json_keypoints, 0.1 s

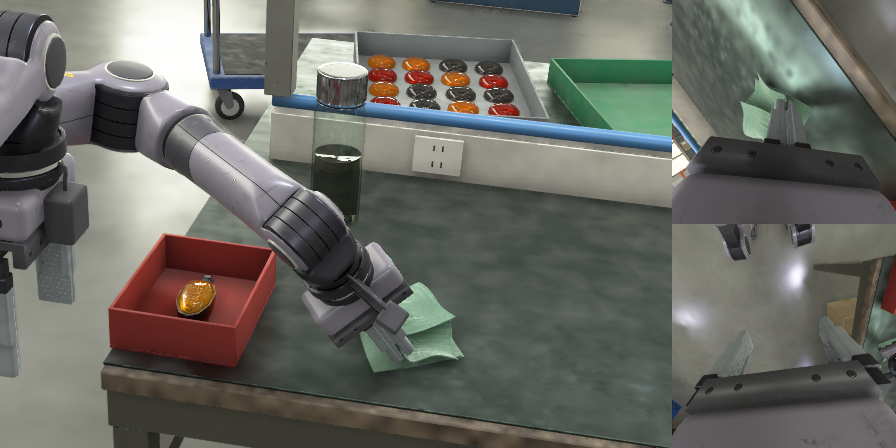R 339 37 978, 0 0 -100, 0 100 0, 94. L 591 374 786, 42 41 -81, -71 -40 -58, 3. Camera 668 -635 1441, -13 88 -45, 98 18 6
{"right": {"points": [338.9, 37.3, 1098.1, 339.0, -19.7, 978.1, 339.0, 94.3, 978.1]}, "left": {"points": [540.0, 324.5, 882.9, 582.6, 369.5, 779.5, 599.1, 378.7, 792.9]}}

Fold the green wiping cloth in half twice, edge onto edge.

{"right": {"points": [338.8, 37.1, 1097.9, 338.9, -19.8, 977.8, 338.9, 94.2, 977.9]}, "left": {"points": [555.3, 307.2, 880.9, 584.9, 367.6, 780.7, 602.1, 377.7, 794.9]}}
